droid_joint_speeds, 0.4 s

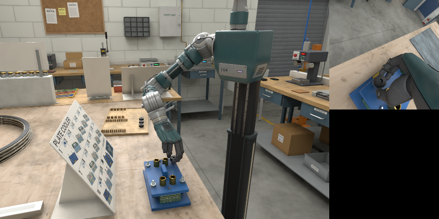R joints 38 35 -54 102 70 -65 -35, 465 -7 89, 2 1 -100, 14 99 2, 26, tips 15 29 124, 24 71 125, 6 69 125, -9 40 61, -21 40 55. Torso joints 874. Base. Camera 1042 529 545, -67 -67 -32, -70 71 0

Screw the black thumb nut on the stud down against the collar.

[0.28, -0.22, -0.14, -0.47, 0.55, -0.56, -1.25, 0.76, 0.000, 0.002, 0.003, -0.002, 0.007, 0.001, 0.001, -0.006, 0.003, 0.000, 0.000, 0.013, -0.001, -0.002, 0.012, 0.000, 0.000, 0.000, 0.000]
